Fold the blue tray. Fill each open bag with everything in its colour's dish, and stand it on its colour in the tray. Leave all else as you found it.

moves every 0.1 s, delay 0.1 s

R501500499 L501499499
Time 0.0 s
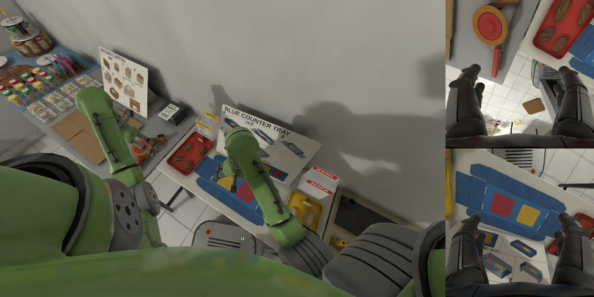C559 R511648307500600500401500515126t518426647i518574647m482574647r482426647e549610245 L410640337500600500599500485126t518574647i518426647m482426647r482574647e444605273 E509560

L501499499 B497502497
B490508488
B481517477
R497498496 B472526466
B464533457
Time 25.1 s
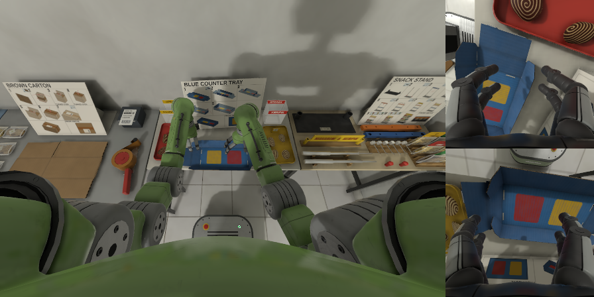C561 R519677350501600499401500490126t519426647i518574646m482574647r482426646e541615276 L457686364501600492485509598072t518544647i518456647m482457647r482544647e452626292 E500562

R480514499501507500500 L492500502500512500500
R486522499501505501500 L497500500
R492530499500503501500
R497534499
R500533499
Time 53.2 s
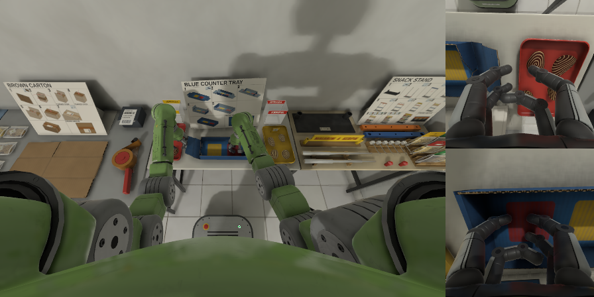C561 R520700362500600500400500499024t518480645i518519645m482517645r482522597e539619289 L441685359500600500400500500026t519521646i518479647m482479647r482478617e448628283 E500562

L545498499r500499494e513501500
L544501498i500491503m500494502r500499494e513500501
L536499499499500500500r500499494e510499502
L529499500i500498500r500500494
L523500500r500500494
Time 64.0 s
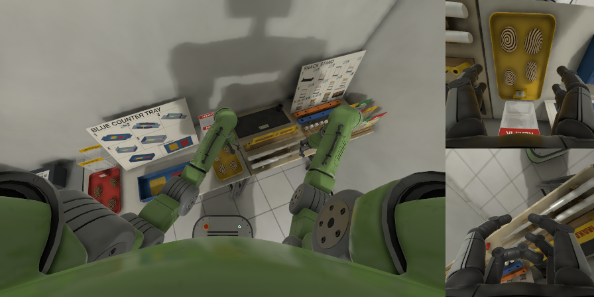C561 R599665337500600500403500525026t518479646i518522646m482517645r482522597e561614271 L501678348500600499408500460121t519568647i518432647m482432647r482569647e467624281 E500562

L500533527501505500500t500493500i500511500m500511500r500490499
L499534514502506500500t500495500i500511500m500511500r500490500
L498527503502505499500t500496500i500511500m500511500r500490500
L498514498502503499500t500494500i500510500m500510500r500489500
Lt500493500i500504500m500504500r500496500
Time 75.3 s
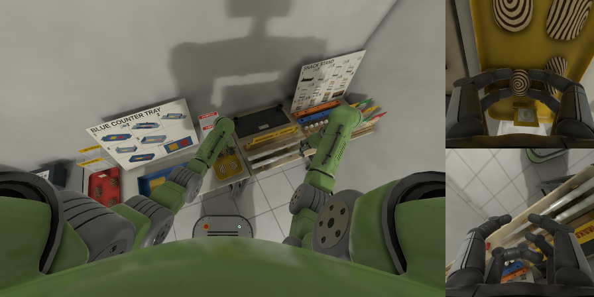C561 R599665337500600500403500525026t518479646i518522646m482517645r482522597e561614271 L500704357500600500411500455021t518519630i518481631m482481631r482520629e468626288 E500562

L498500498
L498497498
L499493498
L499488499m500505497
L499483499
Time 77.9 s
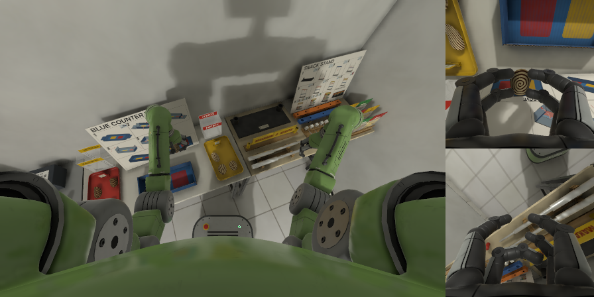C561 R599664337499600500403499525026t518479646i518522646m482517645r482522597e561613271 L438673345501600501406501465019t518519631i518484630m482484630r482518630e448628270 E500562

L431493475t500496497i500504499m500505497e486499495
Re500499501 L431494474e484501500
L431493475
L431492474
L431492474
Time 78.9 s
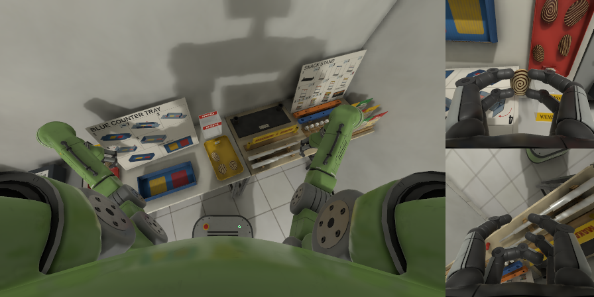C561 R599664337500600500403500525026t518479646i518522646m482517645r482522597e562612271 L363666319501600500406501465019t518519631i518484630m482484630r482518630e418622273 E500562

L444496523
L454497535
L463502538
L471509534
L482516522
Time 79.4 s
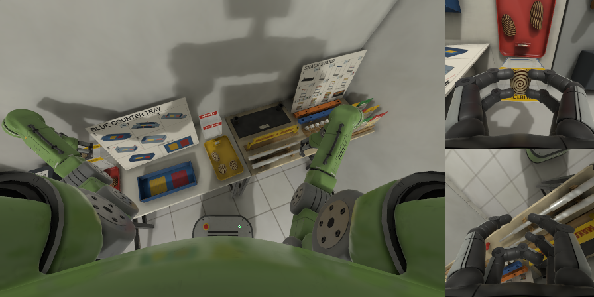C561 R599664337500600500403500525026t518479646i518522646m482517645r482522597e562612270 L338666333502600499406502465019t518519631i518484630m482484630r482518630e397606288 E500562

L493520508
L500517500
hold
hold
Lt500495498i500506498m500506498r500494498
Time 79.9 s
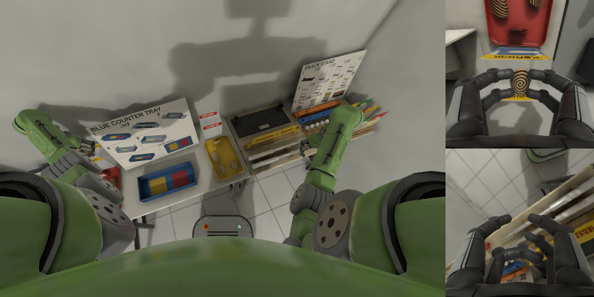C561 R599664337500600500403500525026t518479646i518522646m482517645r482522597e562612271 L335673337500600500406500465019t518519631i518484630m482484630r482518630e396605290 E500562

hold
hold
hold
L502499500
hold
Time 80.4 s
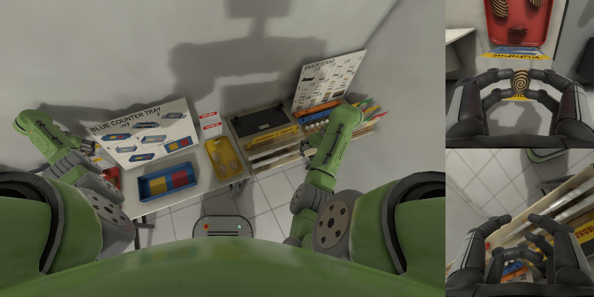C561 R599664337500600500403500525026t518479646i518522646m482517645r482522597e562612270 L335674337500600500406500465019t518519631i518484630m482484631r482515629e396605290 E500562

hold
hold
Lm500506497
Lt500497499i500503499m500503499r500499501
Lt500505503i500493504m500493503r500509505
Lt500515505i500482506m500482506r500519507
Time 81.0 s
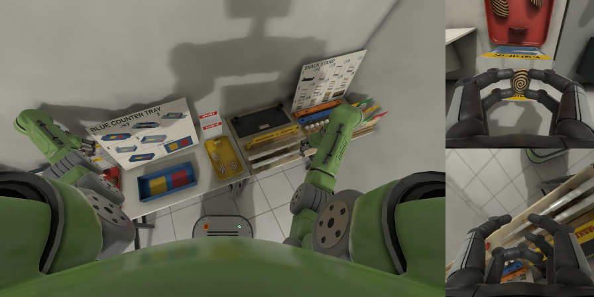C561 R599664337500600500403500525026t518479646i518522646m482517645r482522597e562612271 L335674337500600500406500465019t518519632i518484630m482484631r482515629e396605290 E500562

L502496499t500516504i500479506m500479506r500521507
L502486499t500512502
L503476496
L512475483
L524482467
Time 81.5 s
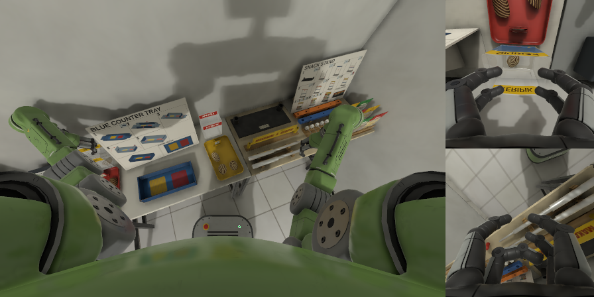C561 R599664337500600500403500525026t518479646i518522646m482517645r482522597e562612270 L336667336500600501406500465057t519536636i518463637m482464637r482536637e399607288 E500562

L536490455e533536468
L545496452t500500501e539535466
Re501503501 L556502466t500501501
L565506486
L569508506
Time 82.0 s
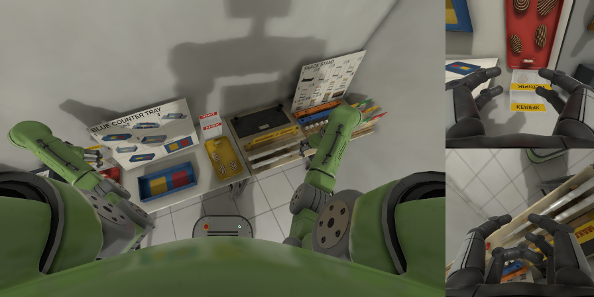C561 R599665337500600500403500525026t518479646i518522646m482517645r482522597e562614271 L355665319499600501406499465058t519537637i518463637m482463637r482536637e416623274 E500562

L569509518
L569509523
L569509524e528507494
L569508524
L569509523
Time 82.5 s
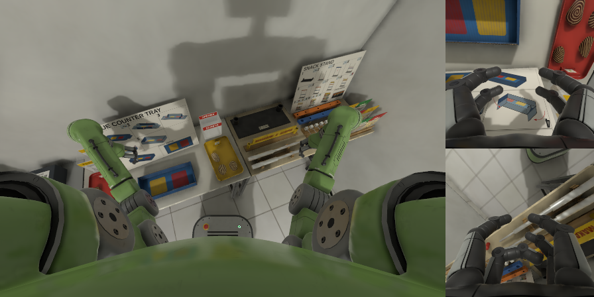C561 R599665337500600500403500525026t518479646i518522646m482517645r482522597e562614271 L391669327499600500406499465058t519537637i518463637m482463637r482536637e436628268 E500562

L568508524
L569509524
L569509525
L569509524
L569508524
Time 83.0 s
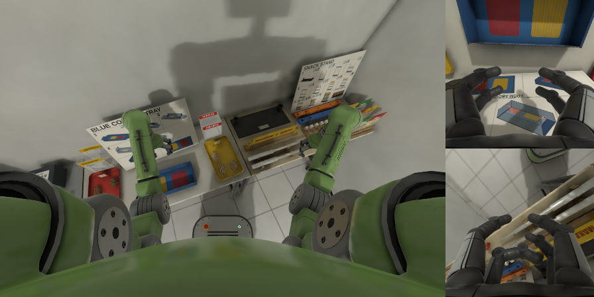C561 R599665337500600500403500525026t518479646i518522646m482517645r482522597e561614271 L430674342499600500406499465058t519537637i518463637m482463637r482536637e447628269 E500562

R500499499e500499500 L569508523e515501518
Re500497500 L570508517500499498500
L572507510500496498500
L573505500501494499500
L570507491501492499500
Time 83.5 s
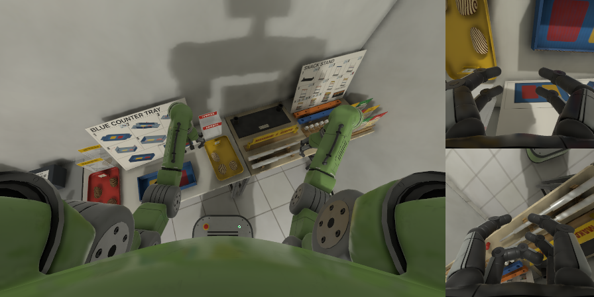C561 R599664337500600500403500525026t518479646i518522646m482517645r482522597e561613271 L463677351499600499407499463058t519537637i518463637m482463637r482536637e454627276 E500562

L560520491501493499500
L547534495500495499500
L530537499
L516530502
L507518502501500498500
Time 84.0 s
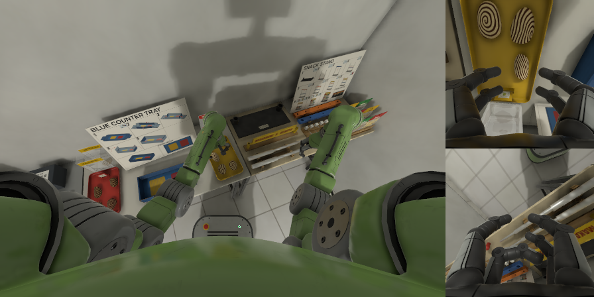C561 R599664337500600500403500525026t518479646i518522646m482517645r482522597e561613271 L492690349499600499412499453058t519537637i518463637m482463637r482536637e463628279 E500562

hold
hold
hold
hold
hold
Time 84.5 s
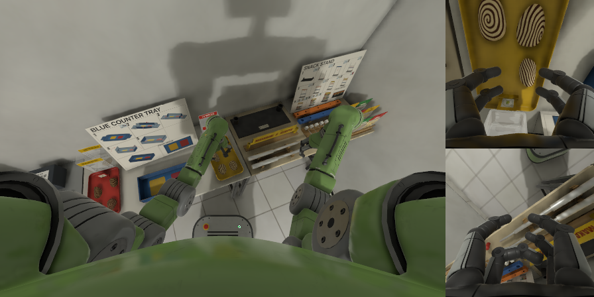C561 R599664337500600500403500525026t518479646i518522646m482517645r482522597e561613271 L493694350500600500411500453058t519537637i518463637m482463637r482536637e463628279 E500562

L498500500
hold
hold
hold
L499502499503499495500t500504506i500495507m500494507r500506507
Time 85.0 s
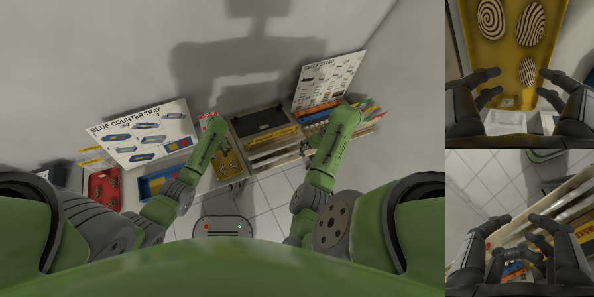C561 R599664337500600500403500525026t518479646i518522646m482517645r482522597e561613271 L493694350500600500412500453058t519537637i518463637m482463637r482536637e463629278 E500562

L500504499506498490500t500505509i500493510m500493509r500508509
L499505498507498487500
L499504499506498488500
L499504499504499493500
L500504499t500501500
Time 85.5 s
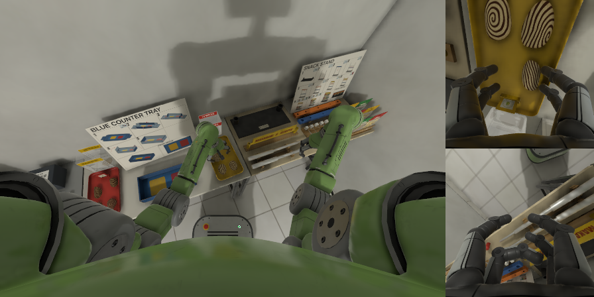C561 R599664337500600500403500525026t518479646i518522646m482517645r482522597e561613271 L493696350517598509415520451071t519542646i518456647m482456646r482544646e458632272 E500562

Lt500502500
L500502500
L506500503r500500501
L512499506
L515498508
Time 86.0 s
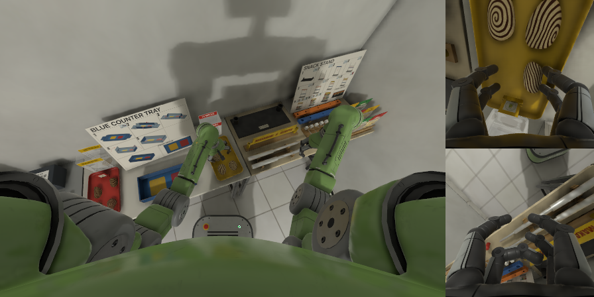C561 R599664337500600500403500525026t518479646i518522646m482517645r482522597e561613271 L495697351518598510415520452072t519544646i518456647m482456646r482544647e458632271 E500562

L513499507500500500500
L505497503498500504500
L495495497495500509500
L488495493493500512500
L486497492494500512500
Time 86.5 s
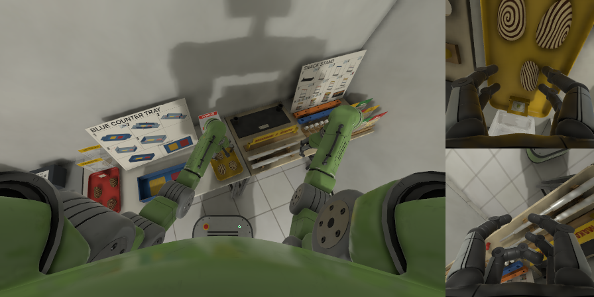C561 R599664337500600500403500525026t518479646i518522646m482517645r482522597e561613271 L498696353509599505413511451072t519544646i518456647m482456646r482544647e462630277 E500562

L490499494496500508500
hold
hold
hold
L499501499t500497496i500502496m500503496r500498496
L499503499t500493491i500508489m500509489r500492489
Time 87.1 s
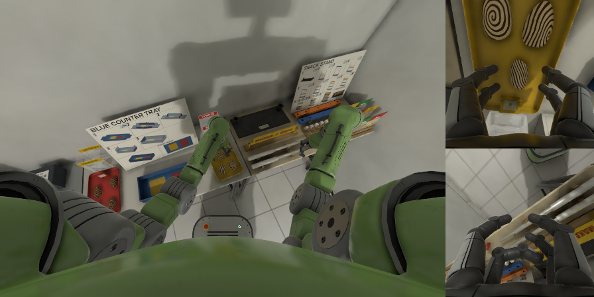C561 R599664337500600500403500525026t518479646i518522646m482517645r482522597e561613271 L494696351500600500413500451072t519544646i518456647m482456646r482544647e464628280 E500562

L499505500t500489487i500512484m500512485r500489484
L499506500t500489488i500511488m500511488r500490488
L499507500t500492493i500505494m500503494
L500507500i500503498m500503498r500497498
L500507500t500498499i500503499m500503500r500497499
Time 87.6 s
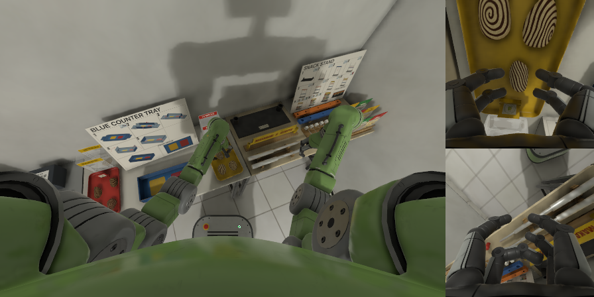C561 R599664337500600500403500525026t518479646i518522646m482517645r482522597e561613271 L494699351500600500413500451044t519530632i518470631m482470631r482530631e464629280 E500562

L499506499500501500500t500502504i500504499m500504499r500496499
L499506499t500503505i500508498m500507498r500492498
L499507499t500502499i500501500m500501500r500499500
L499506499t500498496m500499501
L500503499t500497496
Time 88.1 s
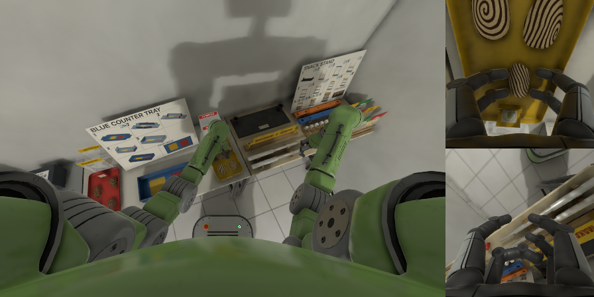C561 R599664337500600500403500525026t518479646i518522646m482517645r482522597e561613271 L494703351499600500413499451039t519531634i518476630m482476630r482524630e464629281 E500562

L500501499
Lt500498500
hold
hold
Lt500495500i500505500m500505500r500495500
Lt500495500
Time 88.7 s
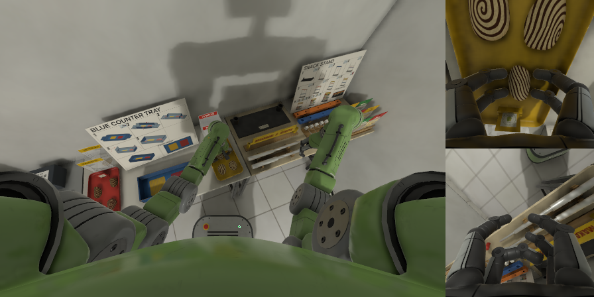C561 R599664337500600500403500525026t518479646i518522646m482517645r482522597e561613271 L494704351500600500413500451036t519526631i518474630m482474631r482526630e464629281 E500562

Lm500505500r500495500
Lt500497500i500505500m500505500r500495500
Li500505500m500505500r500495500
Lt500498500m500505500r500500501
L499500499t500501499i500502499m500502498r500498499
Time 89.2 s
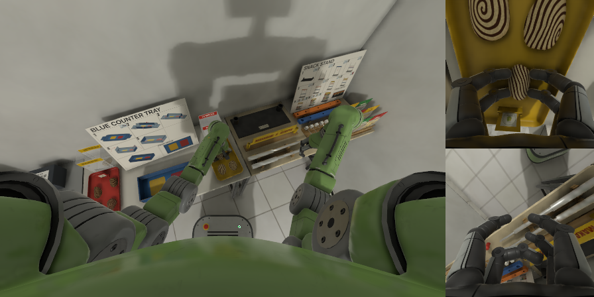C561 R599664337500600500403500525026t518479646i518522646m482517645r482522597e561613271 L494704351500600500413500451025t519521631i518480631m482481631r482521631e464629281 E500562

Lt500499498i500504498m500505497r500494497
Lt500498498m500504497
Lt500498499i500504498r500495498
hold
hold
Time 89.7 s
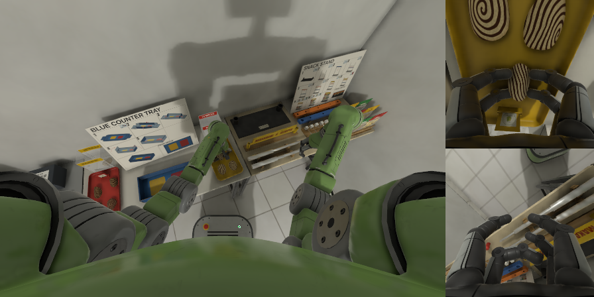C561 R599664337500600500403500525026t518479646i518522646m482517645r482522597e561613271 L494704351500600500413500451024t519521630i518481630m482483629r482520630e464629281 E500562

L499499500
L499498500
L499495499i500503499m500501500r500496499
L499490499t500500499m500500501r500498500
L500486499i500502499
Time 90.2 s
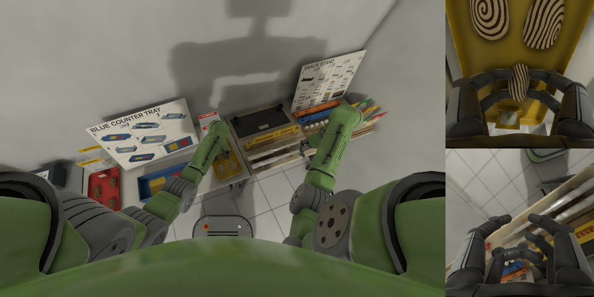C561 R599664337500600500403500525026t518479646i518522646m482517645r482522597e561613271 L494702351500600500413500451024t519521630i518481630m482483629r482519630e464629281 E500562

L500483499
Re500499501 L499485499i500502500m500501499e500501500
L499492499
L499498499
hold
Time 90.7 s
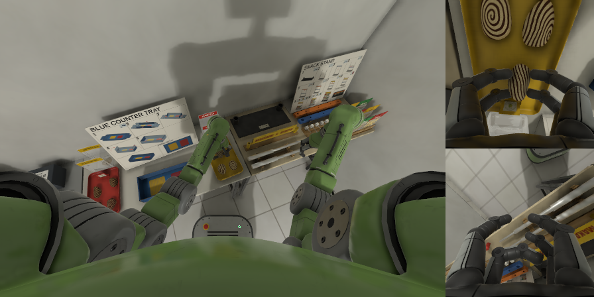C561 R599664337499600500403500525026t518479646i518522646m482517645r482522597e561612271 L494696351500600500413500451024t519522630i518481630m482483630r482520630e464628280 E500562

hold
L495486498
L490470496
L480456496500501500500
L468452497500503500500t500499500i500502499r500497499
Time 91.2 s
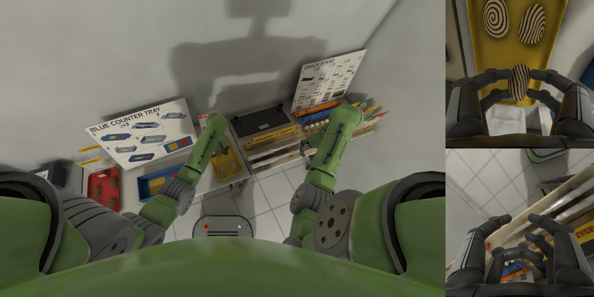C561 R599664337499600500403500525026t518479646i518522646m482517645r482522597e561612270 L492688350500600500413500452024t519522630i518481630m482483630r482520630e463628279 E500562

L450465502499508500500i500503499m500502499r500496499
L434484505499511500500
L425494502499511500500t500498499r500496498
L424496495500509501500
L426495485500505501500
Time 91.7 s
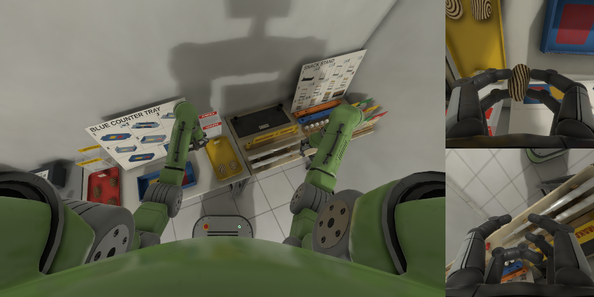C561 R599664337499600500403499525026t518479646i518522646m482517645r482522597e561612271 L461675351501600500406501465024t519522630i518482630m482483629r482519630e454626276 E500562

L427493477r500497499
L428492473
L428492472
L428493473
L429493473
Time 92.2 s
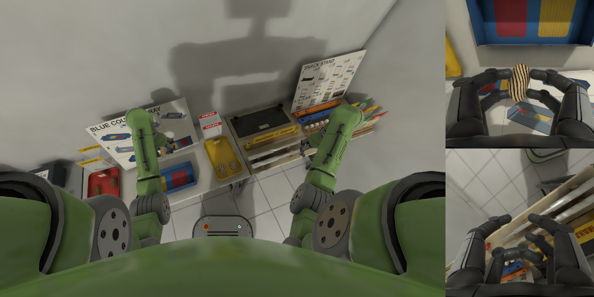C561 R599664337499600500403499525026t518479646i518522646m482517645r482522597e561612271 L420671338501600501405502468024t519522630i518481630m482483629r482519630e444627267 E500562

L429492473
L428492473
L428492472
L429492472
L429492473
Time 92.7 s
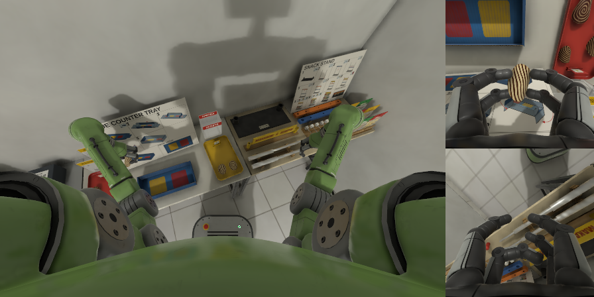C561 R599664337499600500403500525026t518479646i518522646m482517645r482522597e562612271 L387667325501600501405502468024t519522630i518481630m482483629r482519630e435625268 E500562

L429493477
L431493490
L435494506
L444495524
L454498537
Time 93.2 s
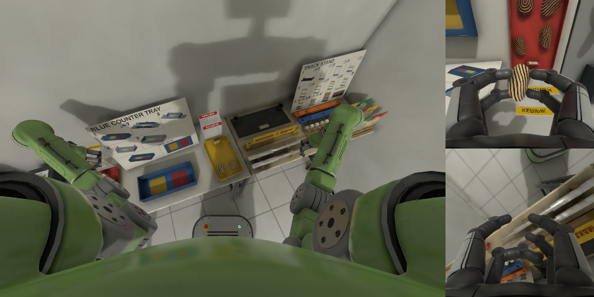C561 R599664337500600500403500525026t518479646i518522646m482517645r482522597e562612271 L351665321502600500405502468024t519522630i518481630m482483629r482519630e414619276 E500562

L464504541
L473510535
L485517521
L495520507
L500515500
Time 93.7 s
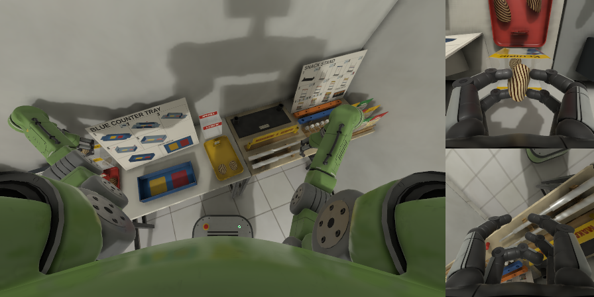C561 R599664337500600500403500525026t518479646i518522646m482517645r482522597e562612270 L337671337502600499405501468024t519522630i518481630m482483629r482519630e397604289 E500562

L501505499501500502500
Li500502499m500501500r500498500
Lt500499499m500500501r500499500
Li500501499
Lm500500499
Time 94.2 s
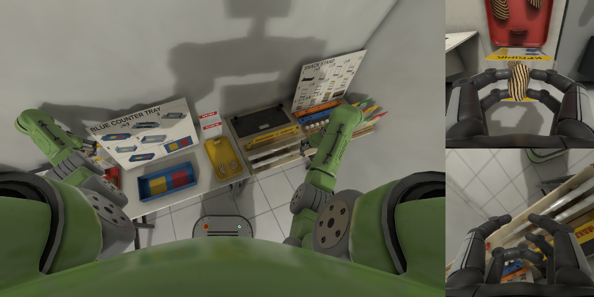C561 R599664337500600500403500525026t518479646i518522646m482517645r482522597e562612271 L336673337500600500405500468024t519522630i518481630m482483630r482519630e397606290 E500562

L502499498m500501499
L502498498
L502498499
hold
hold
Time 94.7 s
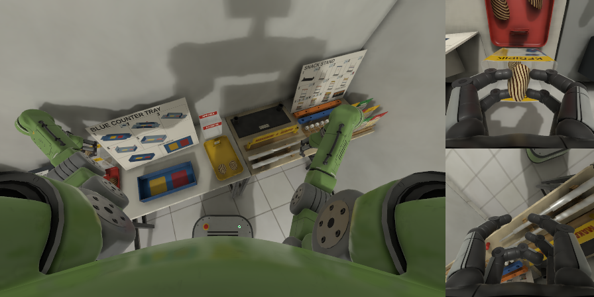C561 R599663337500600500403500525026t518479646i518522646m482517645r482522597e562612271 L337673337500600500405500468024t519522630i518481629m482483630r482519630e398606290 E500562

hold
L501499499i500501500
Lt500499500i500501500m500501500r500499500
Lt500501500i500499500m500499500r500501500
L501496499t500502500i500498500m500498500r500502500
L501486499t500503500i500497500m500497500r500503500
L503476496t500504500i500495500m500494500r500505500
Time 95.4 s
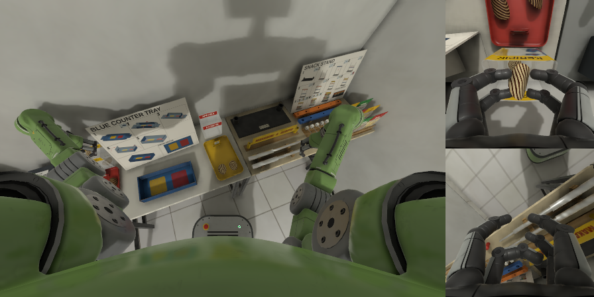C561 R599664337500600500403500525026t518479646i518522646m482517645r482522597e562612271 L337672337500600500405500468027t519523630i518480629m482482630r482520630e398606290 E500562

L511476482t500508501i500490501m500488501r500510501
L522482466t500511505i500485507m500484506r500515506
L534490454t500510507i500488508m500486507r500513507
L543497452
L554503466i500497502
